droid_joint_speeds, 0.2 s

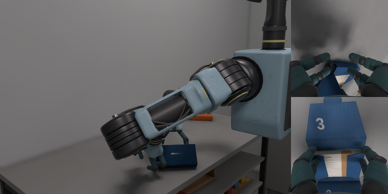R joints 76 23 -97 87 -96 75 18, 451 -37 34, -8 8 -99, -69 -72 0, 110, tips 19 -63 131, 19 63 131, -19 61 131, -19 -63 131. L joints 48 57 -79 124 -143 59 62, 437 130 30, 43 -25 -87, 87 -14 47, 36, tips 19 26 110, 19 -26 111, -19 -26 110, -19 26 111. Torso joints 702. Base. Camera -268 865 496, 68 -70 -20, -72 -70 -1

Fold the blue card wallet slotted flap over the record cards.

[0.00, 0.00, 0.00, 0.01, 0.00, 0.00, 0.01, 0.01, 0.000, 0.000, 0.000, 0.000, 0.000, 0.000, 0.000, 0.005, 0.000, 0.000, 0.000, 0.000, 0.06, -0.13, 0.05, 0.01, -0.02, 0.25, 0.16, 0.68, 0.000, 0.000, 0.000, 0.000, 0.000, 0.000, 0.000, 0.000, 0.000, 0.000, 0.000, 0.000, 0.000, 0.000, 0.000, 0.00]
